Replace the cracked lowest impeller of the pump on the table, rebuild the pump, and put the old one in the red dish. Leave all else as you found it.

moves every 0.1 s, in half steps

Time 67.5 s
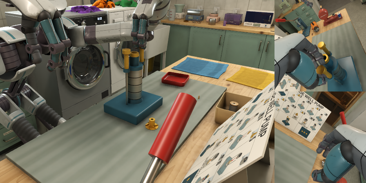C526 R450539371500600500582500443048t522524653i534593655m509592654e347563369 L506548456500600500529500596024t521464653i534420655m509420654e510558571

Lt500495500i500506500m500505500
Lt500498499i500502499m500501499
Lt501488497i499506498m500505498
Lt502478493i498509496m500509496
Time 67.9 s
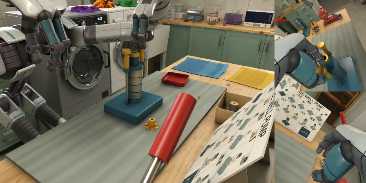C526 R450539371500600500582500443048t522524653i534593655m509592654e347563369 L506548456500600500529500596020t521463653i534423655m509422654e510558571

Lt503474491i498512496m499511495
L500500500500484500500
L498498501500446500500i498513496m499512495
L496498502500412500500
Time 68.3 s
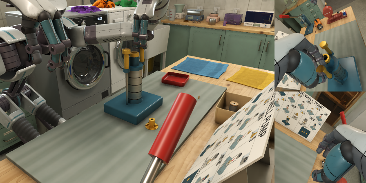C526 R450539370500600500582500443048t522524653i534593655m509592654e347563369 L506548456500600500514500599017t522460653i534423654m508423654e511557574

L496498502499396498500e494442545
L496498500499394498500
L497498499499392498500
L499500498499390498500
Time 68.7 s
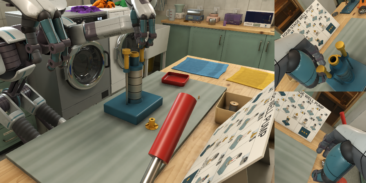C526 R450538371500600500582500443048t522523653i534593655m509592654e347563369 L505548456499600500445500584017t522460653i534423654m508423654e509546580

L499500498501388497500e475424454
L497500497502386499500
L497498497502384499500e462426418
L498500496502386499500e446400421
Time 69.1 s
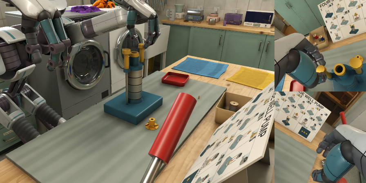C526 R450538371500600500582500443048t522523653i534593655m509592654e347563369 L505548456499600499402499520017t522460653i534423654m508423654e504532568

L498500496504392498500e423366434
L499500498504398498500e404350439
L500496500503420497500e415384449
L500490500503458497500
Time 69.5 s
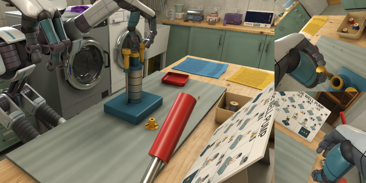C526 R450538371500600500582500443048t522524653i534593655m509592654e347563369 L505548456500600499411500454017t522460653i534423654m508423654e488507557

L503492501502488499500e480478490
hold
Lt501477492
hold
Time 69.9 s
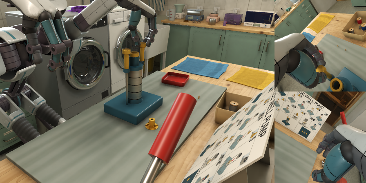C526 R450539371500600500582500443048t522524653i534593655m509592654e347563369 L505547456500600500414500449017t522460653i534423654m508423654e485504555

hold
hold
L500500500
hold
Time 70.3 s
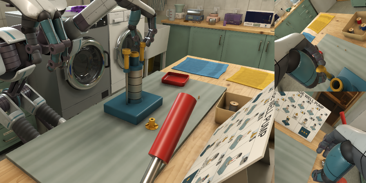C526 R450539370500600500582500443048t522523653i534593655m509592654e347563369 L505547456500600500414500449017t522460653i534423654m508423654e485504555

L500502500
hold
hold
L500476500e488484499
L500448500e475468498
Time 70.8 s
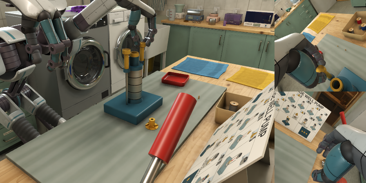C526 R450539370500600500582500443048t522523653i534593655m509592654e347563369 L505546456500600500414500449017t522460653i534423654m508423654e485503555

L499418498e462452498
L502410499e456450496
L515418500499504498500e463460497
L533438500499510498500e481480502
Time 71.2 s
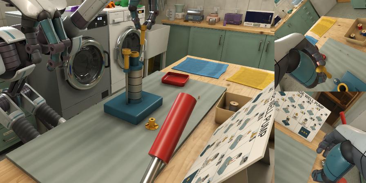C526 R450538371500600500582500443048t522523653i534593655m509592654e347563369 L506529455500600500413500450017t522460653i534423654m508423654e477494554

L557466500500520500500e503500512
L575492501500528500500e521514521
L586524500499534498500e537528532
L586546500499538498500e544538539
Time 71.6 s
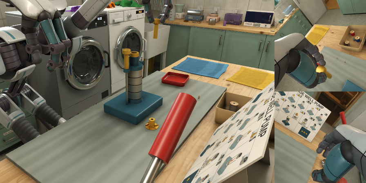C526 R450539370500600500582500443048t522524653i534593655m509592654e347563369 L520527455500600500406500466017t522460653i534423654m508423654e480496558

L579570499499540498500e551548545
L570586499499542498500
L566598500497542499500e569582550
L564600501497542499500e567588550
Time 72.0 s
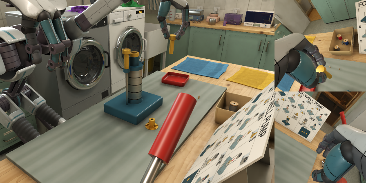C526 R450539370500600500582500443048t522524653i534593655m509592654e347563369 L534542455501600501400501494017t522460653i534423654m508423654e491508566

L564602501497540499500
L561600498497540499500
L559600499497542499500
L559600499500542500500e535572539
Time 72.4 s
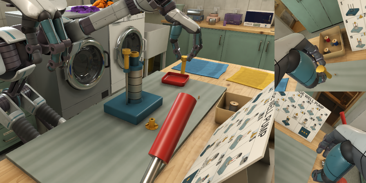C526 R450539371500600500582500443048t522523653i534593655m509592654e347563369 L547562455502600500402502522017t522460653i534423654m508423654e501524574

L560596501500540500500e529566535
L555588499497536499500e526562528
L544572500497528499500
L529552500497522499500
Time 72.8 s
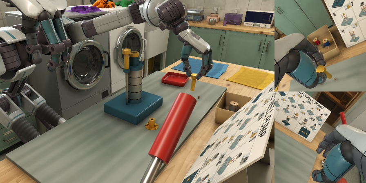C526 R450539371500600500582500443048t522524653i534593655m509592654e347563369 L558579455502600500411502545017t522460653i534423654m508423654e506536579

L515528500
hold
hold
hold
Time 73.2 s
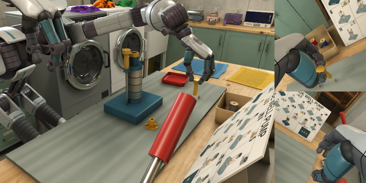C526 R450539370500600500582500443048t522523653i534593655m509592654e347563369 L560583455502600499413502549017t522460653i534423654m508423654e507539580

hold
hold
L500514500
L498526501
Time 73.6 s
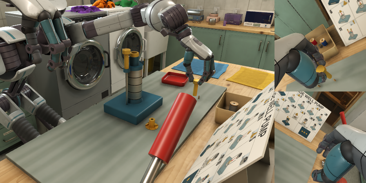C526 R450539371500600500582500443048t522523653i534593655m509592654e347563369 L560584455502600499413502549017t522460653i534423654m508423654e507540581

L498536501501502502500
L500532500
L500534500e503514503
L500534500e502508504
